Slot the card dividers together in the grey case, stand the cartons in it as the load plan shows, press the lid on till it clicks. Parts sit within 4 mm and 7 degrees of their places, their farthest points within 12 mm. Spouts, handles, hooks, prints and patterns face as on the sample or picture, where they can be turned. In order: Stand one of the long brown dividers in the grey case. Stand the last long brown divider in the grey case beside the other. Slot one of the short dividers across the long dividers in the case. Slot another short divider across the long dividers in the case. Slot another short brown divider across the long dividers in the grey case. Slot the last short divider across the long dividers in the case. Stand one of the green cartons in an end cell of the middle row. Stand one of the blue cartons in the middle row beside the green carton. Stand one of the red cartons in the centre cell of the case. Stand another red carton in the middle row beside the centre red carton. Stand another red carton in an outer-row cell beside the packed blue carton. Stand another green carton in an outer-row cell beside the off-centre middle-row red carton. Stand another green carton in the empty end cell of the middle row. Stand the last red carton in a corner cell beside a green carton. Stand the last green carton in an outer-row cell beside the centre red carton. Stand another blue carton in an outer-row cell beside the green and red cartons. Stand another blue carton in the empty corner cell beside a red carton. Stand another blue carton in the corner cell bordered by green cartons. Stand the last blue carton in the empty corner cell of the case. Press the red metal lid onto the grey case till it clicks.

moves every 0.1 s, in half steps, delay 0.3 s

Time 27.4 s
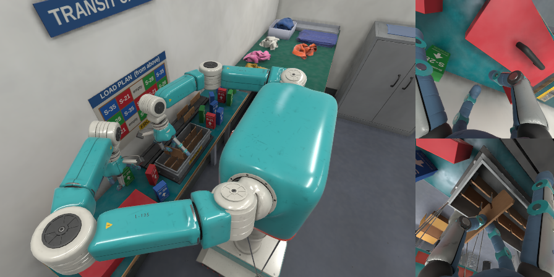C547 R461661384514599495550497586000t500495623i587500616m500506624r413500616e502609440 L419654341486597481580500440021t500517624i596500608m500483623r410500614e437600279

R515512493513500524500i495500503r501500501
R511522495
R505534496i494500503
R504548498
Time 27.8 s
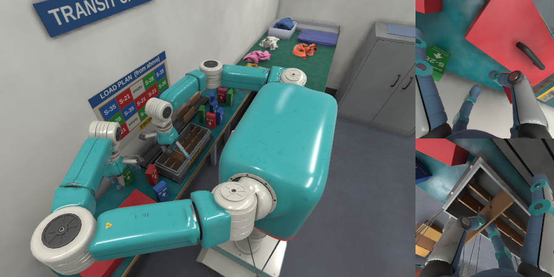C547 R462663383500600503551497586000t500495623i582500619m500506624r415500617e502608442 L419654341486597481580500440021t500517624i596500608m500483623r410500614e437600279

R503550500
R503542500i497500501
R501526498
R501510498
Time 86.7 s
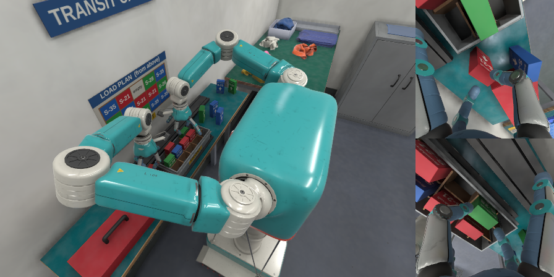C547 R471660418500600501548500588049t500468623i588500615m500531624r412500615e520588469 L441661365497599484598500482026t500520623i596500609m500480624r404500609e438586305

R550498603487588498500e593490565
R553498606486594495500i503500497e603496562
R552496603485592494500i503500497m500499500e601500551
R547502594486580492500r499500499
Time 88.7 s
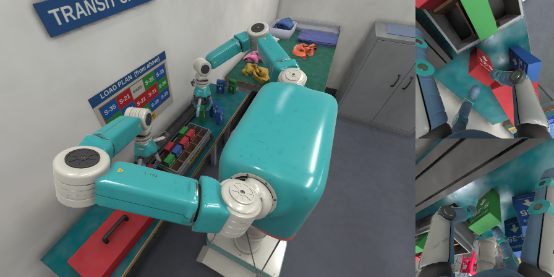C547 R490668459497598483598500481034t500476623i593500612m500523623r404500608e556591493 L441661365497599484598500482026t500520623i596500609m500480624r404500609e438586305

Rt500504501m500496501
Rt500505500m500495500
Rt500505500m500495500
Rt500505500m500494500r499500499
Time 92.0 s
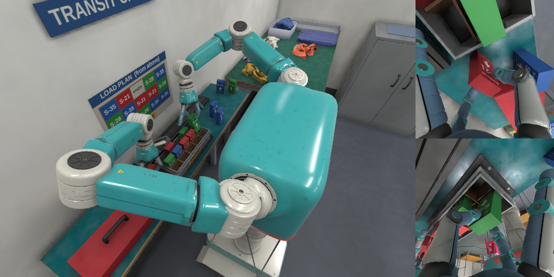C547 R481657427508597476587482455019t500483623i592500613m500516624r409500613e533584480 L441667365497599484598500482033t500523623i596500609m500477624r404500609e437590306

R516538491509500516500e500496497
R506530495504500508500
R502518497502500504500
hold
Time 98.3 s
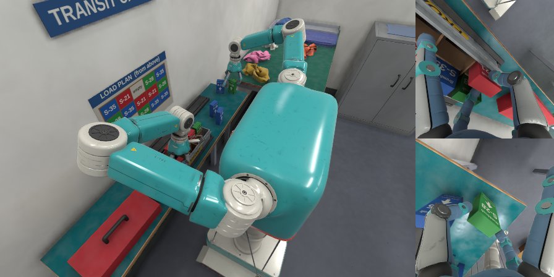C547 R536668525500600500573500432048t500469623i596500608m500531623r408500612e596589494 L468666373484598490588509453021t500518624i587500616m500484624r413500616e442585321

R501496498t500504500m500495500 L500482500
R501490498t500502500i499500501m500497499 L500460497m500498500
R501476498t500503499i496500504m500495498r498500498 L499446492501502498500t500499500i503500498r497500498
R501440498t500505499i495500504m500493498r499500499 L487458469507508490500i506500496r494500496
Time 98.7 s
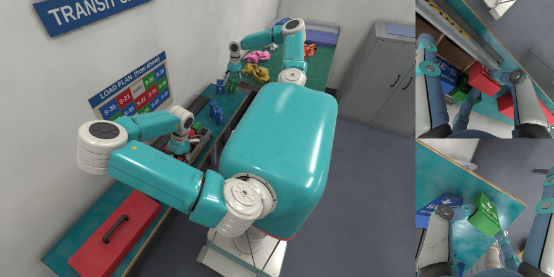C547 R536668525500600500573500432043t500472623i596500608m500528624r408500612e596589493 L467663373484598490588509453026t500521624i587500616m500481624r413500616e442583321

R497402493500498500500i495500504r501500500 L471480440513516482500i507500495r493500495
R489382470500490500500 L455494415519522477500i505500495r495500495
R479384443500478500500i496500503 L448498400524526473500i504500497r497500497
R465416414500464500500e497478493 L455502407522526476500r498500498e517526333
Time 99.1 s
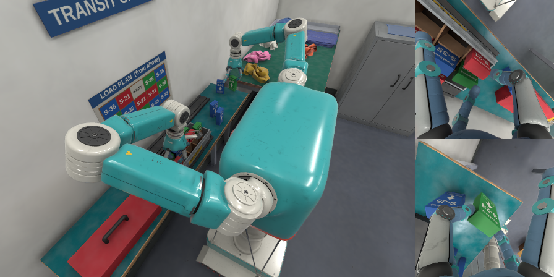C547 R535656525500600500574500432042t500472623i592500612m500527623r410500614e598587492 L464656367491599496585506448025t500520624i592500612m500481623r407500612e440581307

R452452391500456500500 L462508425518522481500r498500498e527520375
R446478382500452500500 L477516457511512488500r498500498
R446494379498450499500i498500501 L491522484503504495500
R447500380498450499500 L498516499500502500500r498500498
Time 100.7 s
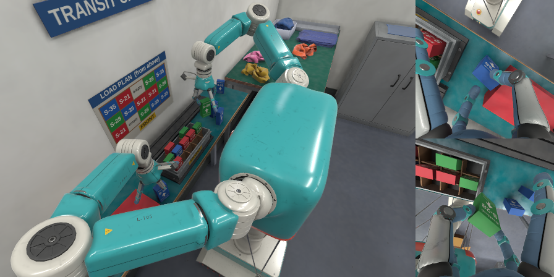C547 R491637424500600500576500565042t500472624i586500616m500527623r413500616e542570479 L453661346511598513574501432025t500520624i596500609m500481623r407500612e443589269

R461510406499462502500e429512431
R471536430499472502500
R482560456499482502500
R492560480500492500500
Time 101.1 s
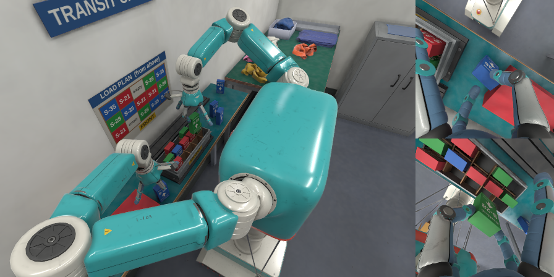C547 R481639401500600500552500586042t500472624i586500616m500527623r413500616e522571462 L453661346511598513574501432025t500520624i596500609m500481623r407500611e443589269

R497542493500496500500
R501520498
R503506500
hold
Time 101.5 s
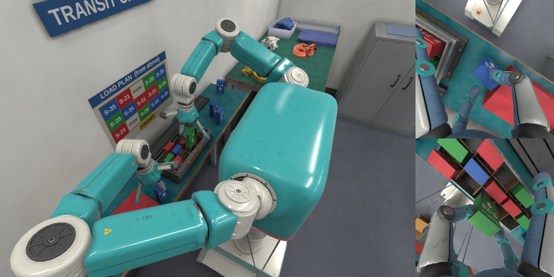C547 R479650397501600500546500589042t500472624i586500616m500527623r413500616e515578457 L453661346511598513574501432025t500520624i596500609m500481623r407500611e443589269

hold
R503500500499502502500
R503506500
R500516500
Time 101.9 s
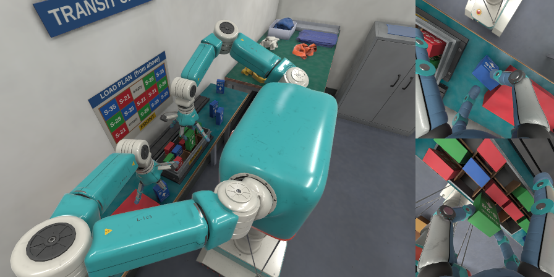C547 R480652397500600499546500589042t500472624i586500616m500527623r413500616e515578457 L453661346511598514574501432025t500520624i596500609m500481623r407500611e443589269

R500526500
R501544498
R501556498499500502500
R500548500
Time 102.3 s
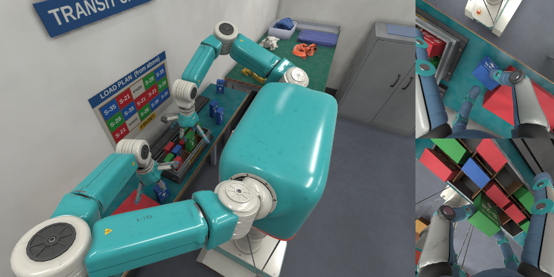C547 R480655397500600499547501588042t500472624i586500616m500527623r413500616e514580458 L453661346511598514574501432025t500520624i596500609m500481623r407500611e443589269

R502534501
R501516498
hold
hold
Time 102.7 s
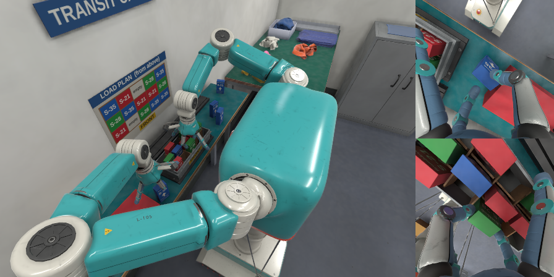C547 R479666397499600498547502588042t500472624i586500616m500527623r413500616e512586458 L453661346511598513574501432025t500520624i596500609m500481623r407500611e443589269

hold
Rt500502499m500497499r498500499
Rt500501500m500499500r499500500
Rt500498500m500502500
R500496500t500497500m500503500
R502488501t500497500m500503500
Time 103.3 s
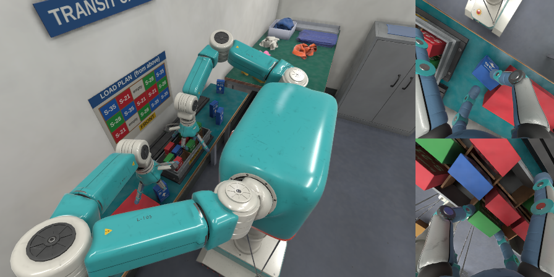C547 R479667397499600498547502588042t500472624i586500616m500528623r412500616e512587457 L453661346511598514574501432025t500520624i596500609m500481623r407500611e443589269

R503476500t500497500i501500500
R503458502t500499500i505500497r494500496
R506446512i507500495r493500494
R516462543502496501500i506500495r493500494e533472533
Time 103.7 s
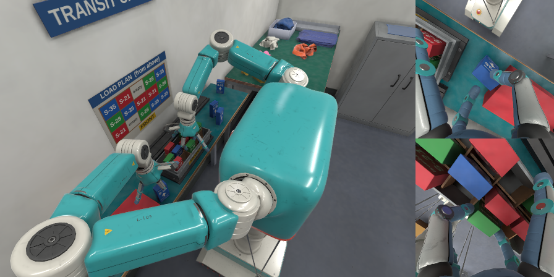C547 R479665397499600498547502588049t500469624i587500616m500531623r414500617e512585458 L453661346511598513574501432025t500520624i596500609m500481623r407500611e443589269

R525486576500494503500i505500496r494500495
R532496603500492503500
R538498617502492504500i502500498
R538498620502492504500i501500499r499500499
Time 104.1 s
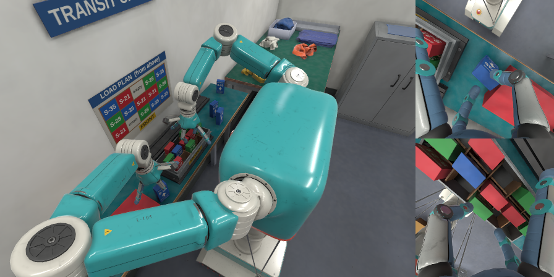C547 R481657404499600499545502589050t500468624i593500611m500531623r407500611e520580465 L453661346511598514574501432025t500520624i596500609m500481623r407500611e443589269

R539498618502492504500e598500569
R540498621502490504500i502500498
R540496621502490504500
R540498621502492504500
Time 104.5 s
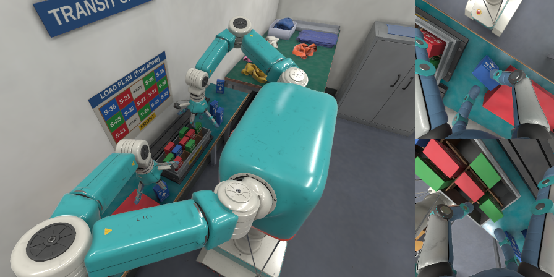C547 R489657429495600499540502592050t500468624i595500610m500531623r404500609e540581483 L453661346511598514574501432025t500520624i596500609m500481623r407500611e443589269

R538498620504492505500
R538496620504490505500i503500497e597506519
R538496620502490504500e588504510
R538496620502490504500
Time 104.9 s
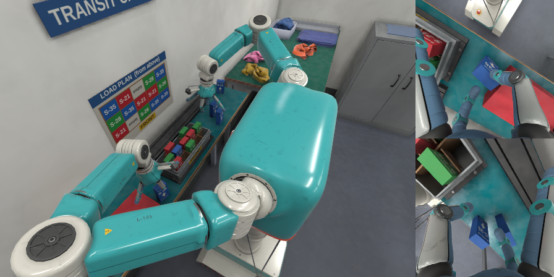C547 R498657459491600500533502595050t500468624i594500610m500531623r404500608e564584493 L453661346511598514574501432025t500520624i596500609m500481623r407500611e443589269

R538498620504490505500i502500498
R538498620504492505500
R538496620505492503500
R538496620505490503500
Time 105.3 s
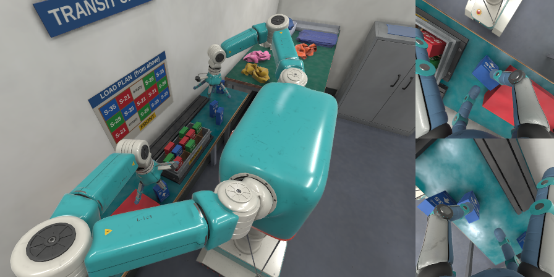C547 R505657483488599501526502596050t500468624i594500610m500531623r404500608e582585495 L453661346511598514574501432025t500520624i596500609m500481623r407500611e443589269

R538498617502490504500
R534500605502492504500
R528504586503494502500
R518514551503496502500e497502500
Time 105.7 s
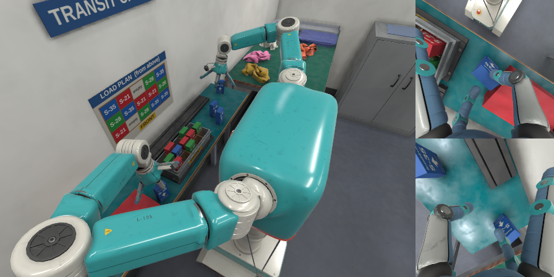C547 R513657509485599502520501598050t500468624i594500611m500531623r404500608e591588494 L453661346511598514574501432025t500520624i596500609m500481623r407500611e443589269

R506522519
R500514503
hold
hold
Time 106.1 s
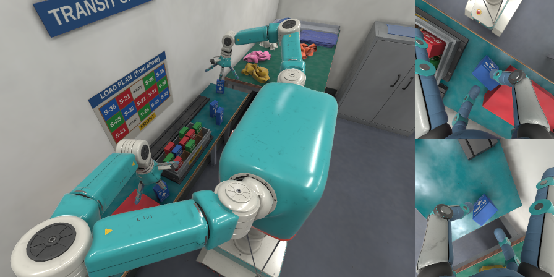C547 R518660525483599503516500599050t500468624i594500611m500531623r404500608e590589495 L453661346511598513574501432025t500520624i596500609m500481623r407500611e443589269

R501498498
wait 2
R501504498500498500500t500506500m500494500
R500510500
R500516500t500506500m500494500
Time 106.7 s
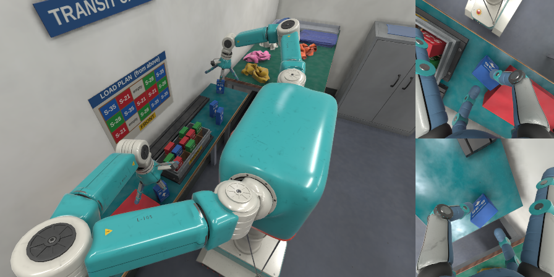C547 R517662525483599503516500599050t500468624i594500611m500531623r404500608e590589495 L453661346511598514574501432025t500520624i596500609m500481623r407500611e443589269

R500520500t500503499i502500498m500496499
R501520498t500505498i500500499m500494498r503500503
R503516500t500503499i502500498m500497499r501500500
Rt500504499i501500499m500496499r503500502
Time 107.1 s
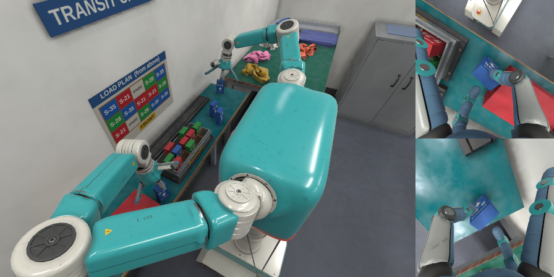C547 R517665525483599503515500599038t500475624i594500611m500526623r404500608e589590495 L453661346511598514574501432025t500520624i596500609m500481623r407500611e443589269

Ri501500499m500497499
R501498498t500498501i503500497m500501501r497500497
Rr496500497
Rt500498501i504500497
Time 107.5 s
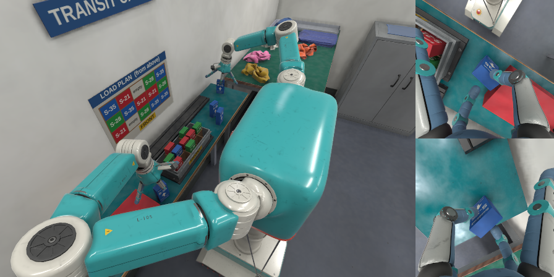C547 R517668525483599503515500599028t500479622i592500612m500521622r409500613e589591495 L453661346511598514574501432025t500520624i596500609m500481623r407500611e443589269

hold
Rt500505500i505500496m500496500r497500497
hold
Rt500505500m500495500
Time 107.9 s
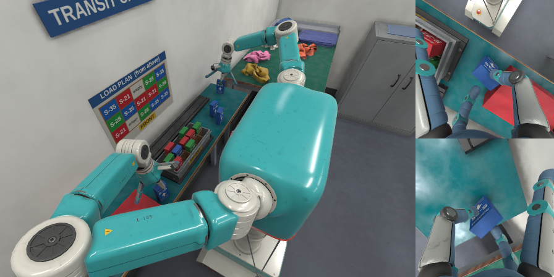C547 R517668525483599503515500599032t500477623i593500612m500522623r406500610e589591495 L453661346511598514574501432025t500520624i596500609m500481623r407500611e443589269

Rt500505500m500495500
Rt500505500m500495500
Rt500501500m500499500
R500490500t500503498i499500501m500494497r502500502
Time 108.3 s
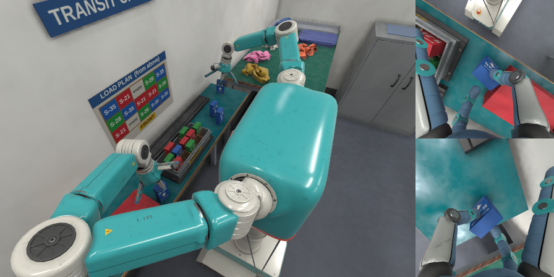C547 R517668525483599503515500599023t500482623i596500609m500518623r404500609e589591495 L453661346511598514574501432025t500520624i596500609m500481623r407500611e443589269

R500476500i497500503r504500504
R501446498t500505498i496500504m500493497r505500504
R503406495i496500503m500494498r505500504
R497380476500494500500i497500502
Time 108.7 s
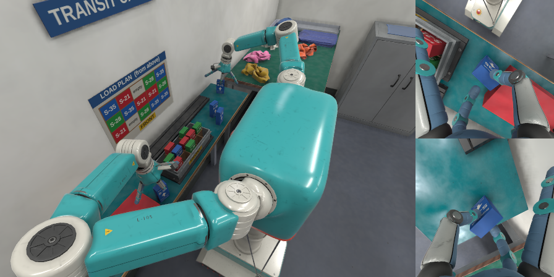C547 R517666525483599503515500599020t500483623i596500609m500517623r405500610e589590495 L453661346511598513574501432025t500520624i596500609m500481623r407500611e443589269

R487374445500484500500i499500501r504500503
R479396415501474498500
R472430390501466498500e497476493
R467464377501462498500
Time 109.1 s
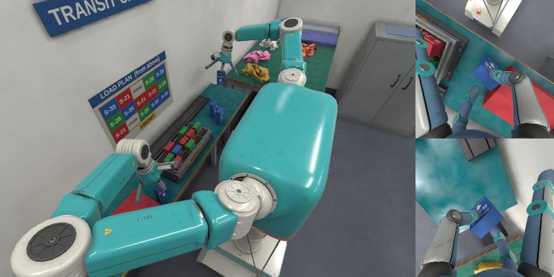C547 R517646522483599503512499599020t500484623i589500615m500517623r410500613e593585493 L453661346511598513574501432025t500520624i596500609m500481623r407500611e443589269

R468486372501460498500
R468496372500460500500
R466498374502462501500
R468498372502462501500e447482499
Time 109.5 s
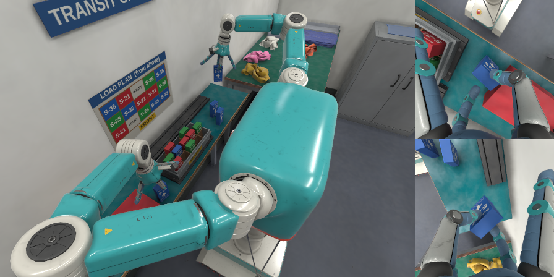C547 R510633497484599500486498599020t500484623i591500613m500517623r412500615e591581492 L453661346511598514574501432025t500520624i596500609m500481623r407500611e443589269

R468496372500462500500e435478496
R468496372499462502500e427480493
R466498374500462503500e418482489
R466498374500460503500e409482483
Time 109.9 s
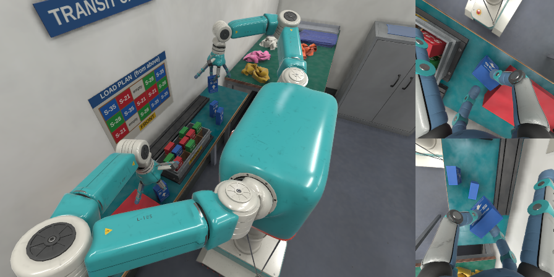C547 R502633466484599496454496589020t500484623i591500613m500517623r412500615e579578492 L453661346511598513574501432025t500520624i596500609m500481623r407500611e443589269

R469498373500460503500e402482473
R469496373502462504500e400482464
R469496378502464504500e400484454
R472504390500468503500e408490453
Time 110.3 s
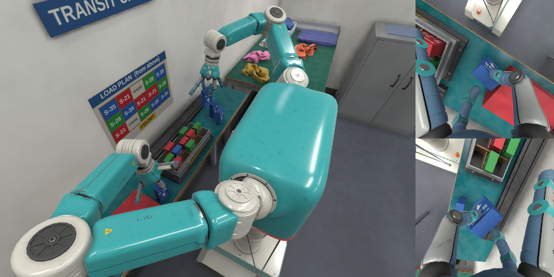C547 R496633441485598492432495574020t500484623i591500613m500517623r412500615e559574488 L453661346511598513574501432025t500520624i596500609m500481623r407500611e443589269

R478520409500472503500e422500458
R486542436500480503500e439514469
R491566464499488502500e454530485
R496570485
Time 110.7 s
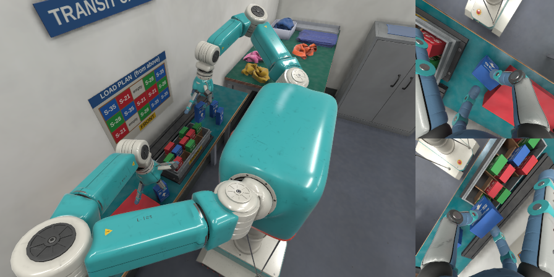C547 R490635416485598490416493553020t500484623i591500613m500517623r412500615e539571478 L453661346511598514574501432025t500520624i596500609m500481623r407500611e443589269

R501554496
R503532500
R503512500
hold
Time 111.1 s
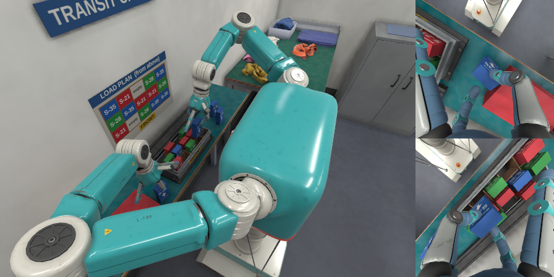C547 R488649409485598488412492547020t500484623i591500613m500517623r412500615e531578476 L453661346511598513574501432025t500520624i596500609m500481623r407500611e443589269

hold
R502500501502498501500 L501510498t500503500m500496500
R503504500 L501520498
R503516500502500501500 L503524500t500503499
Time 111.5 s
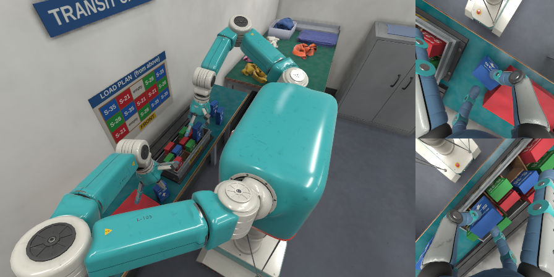C547 R488651409485598488412492547020t500484623i591500613m500517623r412500615e531579476 L453661346511598514574501432025t500520624i596500609m500481623r407500611e443589269

R502528501 L503524500
R501546498 L501514498
R501558498
R501550498
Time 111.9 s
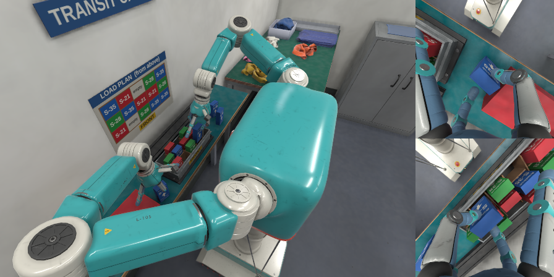C547 R488655409484598489412491546020t500484623i591500613m500517623r412500615e530581476 L453666346511598513574501432032t500523623i596500609m500477623r407500611e442592270

R500534500e490516498
R501516498
hold
hold
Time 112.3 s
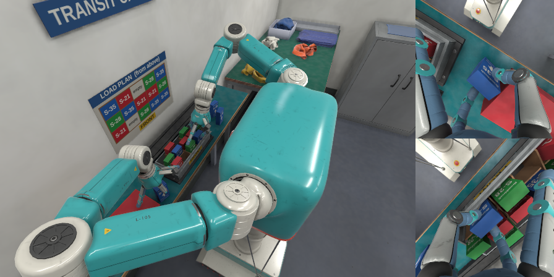C547 R488665409484598489412491546020t500484623i591500613m500517623r412500615e526587475 L453667346511598513574501432033t500523623i596500609m500477623r407500611e442592270

hold
Rt500502499m500497499 Lt500496501m500505500
Rt500501500m500499500
Rt500498500m500502500 Lt500495500m500506500
R500496500t500497500m500503500 Lt500494500m500506500
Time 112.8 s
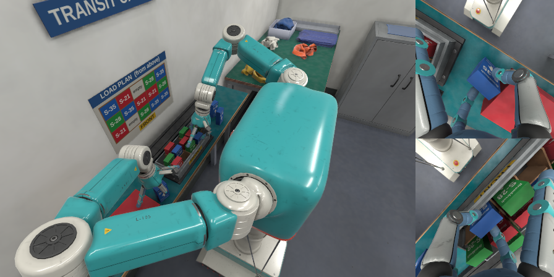C547 R488667408484598489412491546019t500484623i591500613m500517623r412500615e526587475 L453667346511598513574501432033t500523623i596500609m500477623r407500611e442592270

R500488500t500497500m500503500 Lt500494500m500506500
R502476501m500503500 L502496501t500499499m500502499
R503458502i502500499m500501500r497500498 L503482500t500497497i498500501m500507496r498500498
R505448511i504500497r494500496 L501462498i496500503r500500499
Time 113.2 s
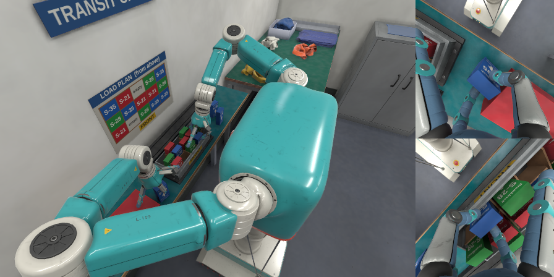C547 R488666408484598489412491546024t500481624i591500613m500519624r412500615e526586475 L453667346511598513574501432021t500517624i596500609m500483624r407500611e442592270

R516462540498504499500r494500495 L500424500t500495498i495500504m500507497r501500501
R526484577497508498500i504500497r495500496 L499388512500498500500m500505498e517450497
R532496603498508496500i503500497 L496372544498492499500i496500503e508444530
R536498616498508496500t500500499e606504555 L491378579496484495500i496500503m500506498r501500500e494450571
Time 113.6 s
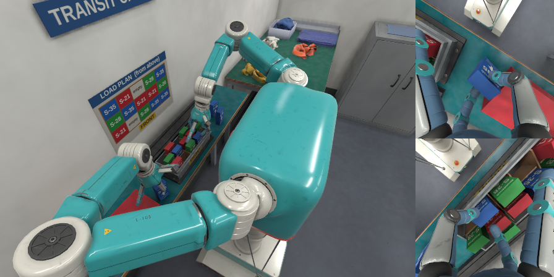C547 R488658411484598489412491546027t500480624i592500612m500521624r408500612e532582479 L453661346511598514574501432019t500517623i593500611m500484623r408500613e443588269

R537500621496510495500i502500498r498500498e612506547 L486416607496478492500e484466606
R537498621496510495500i502500498e610508535 L485456622495476494500e483482622
R539498622499510494500r499500499e602510525 L488494611496478495500i498500501r503500502e487500613
R537496619499510494500r497500497e592508516 L490522588498484496500e491512589
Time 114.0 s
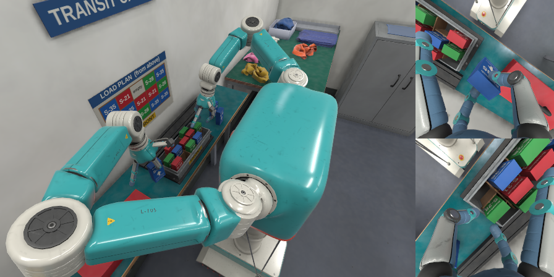C547 R496657437486598487415495553027t500480623i594500611m500521624r405500610e555583491 L451634361513598513581497441019t500517623i588500615m500484623r410500614e443577282

R534500605498510496500i502500498e575508508 L494554554500490497500
R528506586500508497500r497500497 L497574529500494500500
R516516550 L500566510
R506524519i502500498r497500497 L502546501
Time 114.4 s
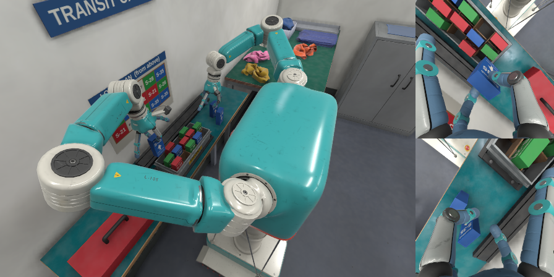C547 R503657460489598486419499559027t500480623i593500611m500521624r406500610e576585495 L449636380515598512587493451019t500517623i586500616m500484623r412500615e440580303

R502516504 L501522498
Ri502500498 L501506498
Ri502500498
Ri502500498
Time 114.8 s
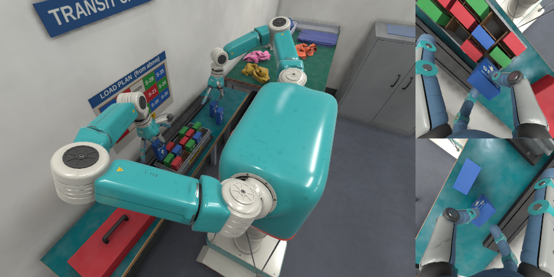C547 R506662470490599487421500561027t500480623i592500612m500521624r406500610e579587495 L448650383515598512588493453019t500517623i586500616m500484623r413500616e439585305

hold
hold
R501508498500502500500t500497500i504500497m500503499 L503512500502498501500
R501520498 L504530498
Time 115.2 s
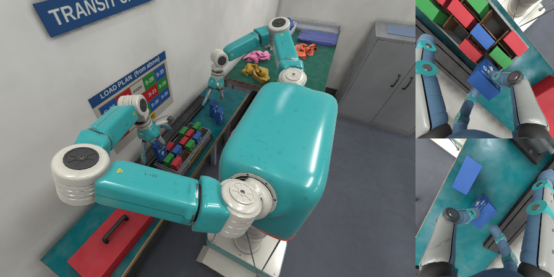C547 R506662470489599487421500561027t500480623i590500614m500521624r406500610e579587495 L448650383515598512588493452019t500517623i586500616m500484623r413500616e438585305

R501526498m500502500 L504550498
R501524498i503500497 L504560498
R501514498i503500497 L504552498
Ri503500497 L501536498
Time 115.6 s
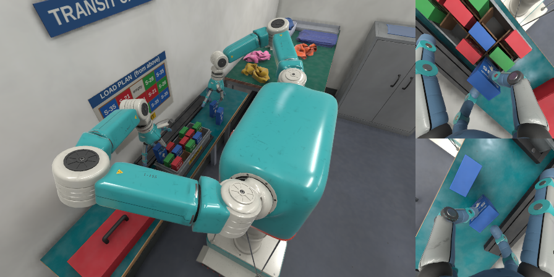C547 R506667470489599487421500562032t500477623i593500611m500523623r406500610e578589496 L449659383514598513588493453019t500517623i586500616m500484623r413500616e438588305

L501518498
L501504498
hold
hold
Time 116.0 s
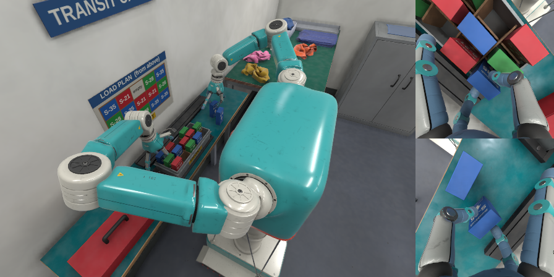C547 R506668470489599487421500562032t500477623i593500611m500523623r406500610e577589496 L449666382514598513588494453019t500517623i586500616m500484623r413500616e437593306

Rt500503501i503500497m500495500r498500498 Lt500497499m500505498
Rt500504500 Lt500499500m500502500
Rt500505500m500494500 Lt500501500m500499500
Rt500505500m500494500 L503494500t500502500m500498500
Rt500505500m500494500 L503482500t500503500m500497500
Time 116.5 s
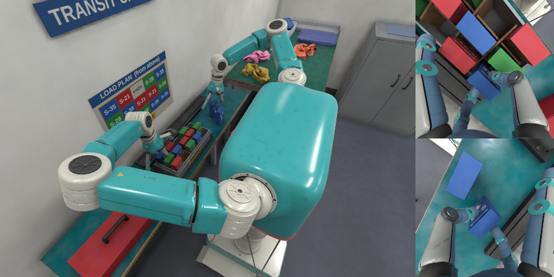C547 R506668470489599487421500562027t500480623i593500611m500520623r406500611e577589496 L449666382514598513588494453020t500517623i586500616m500484624r413500616e437593306

R501494498t500501500m500498499 L501468498e505476496
R501480498t500503498i502500498m500494497r499500499 L499464494500498500500e505476493
R503458500i501500500r501500500 L497470483499494502500t500499500i504500498r497500498
R501418498t500506498i499500500m500493497r501500501 L482480449496486502500i506500496m500500499r494500496
